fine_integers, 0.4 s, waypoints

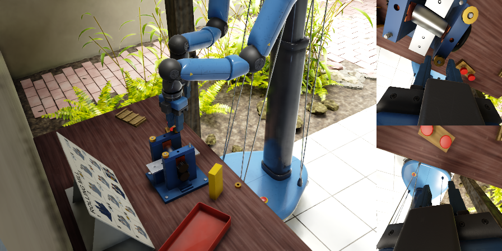R 418 -20 964, 0 0 -100, 50 -87 0, 35. L 558 188 991, 1 0 -100, 33 -94 0, 32. Base. Camera 987 1169 1778, -35 -72 -60, -87 48 -7
41829,-2025,96443,30332,8123,-49,3457,55827,18776,99054,30934,5336,126,3165,0,0,0

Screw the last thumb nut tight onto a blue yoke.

41825,-1969,96446,30330,8124,-44,3457,53294,22461,100054,30918,5299,139,3965,-31,-2,0
